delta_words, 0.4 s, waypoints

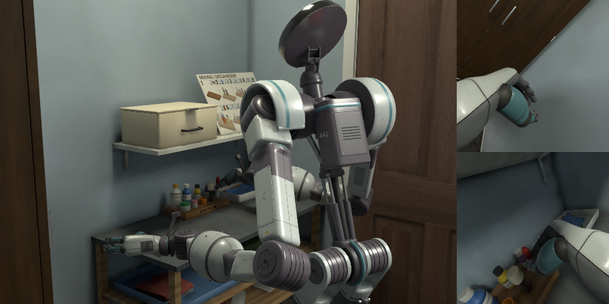R -42 615 2378, -81 56 17, 19 -3 98, 0, tips 23 43 154, 25 70 155, 8 56 79. L -380 620 1647, -77 18 62, 64 9 77, 22, tips 21 -37 154, 30 -80 155, 6 -79 155. Base. Camera 718, 0 19 98, 100 0 0

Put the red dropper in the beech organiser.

R down 3t502510497i501490497m500500500 L right 0 open 1t500500500i500500500m500501500 B500500500
